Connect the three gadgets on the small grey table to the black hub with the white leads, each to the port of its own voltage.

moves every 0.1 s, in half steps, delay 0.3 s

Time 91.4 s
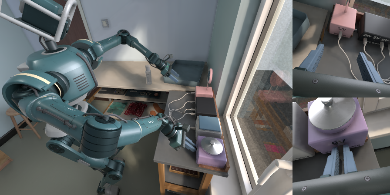C537 R542648338570568481474500403011e466567299 L545621454572567481474500403070e453554511

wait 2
R498496499
R497490501
R493480502
R487470502500500500540
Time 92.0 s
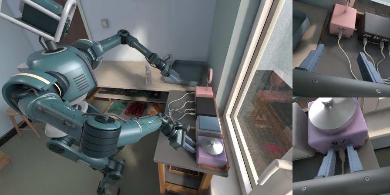C537 R542647338570568481474500403024e466566298 L545621454572567481474500403070e453554511

R474458504501500498540
R459448504501500498540
R442440503498500499536e481458473
R432436502498500499500
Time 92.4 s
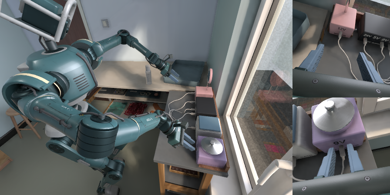C537 R539641338571568481474500403034e464563296 L545621454572567481474500403070e453554511

R434442502
R442452503
R458464501
R473478500501500498500
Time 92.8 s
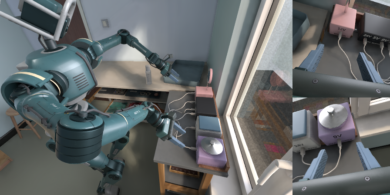C537 R527629339572567481474500403065e461556290 L545621454572567480474500403070e453554511

R487490500
hold
hold
hold
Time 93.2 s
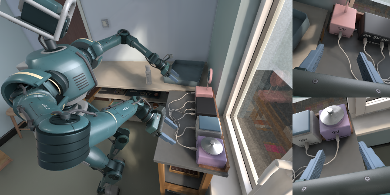C537 R519623339572567481474501403070e456552286 L545621454572567480474500403070e453554511

hold
hold
hold
hold
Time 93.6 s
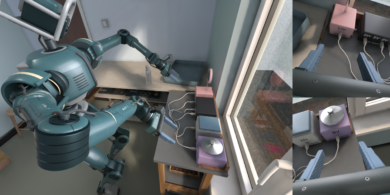C537 R519622339572567481474501403070e456552286 L545621454572567481474500403070e453554511

hold
hold
hold
hold
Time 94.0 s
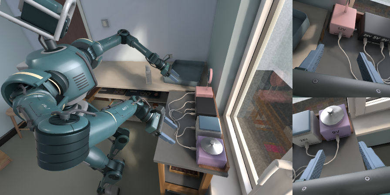C537 R519623339572567481474501403070e456552286 L545621454572567481474500403070e453554511

done
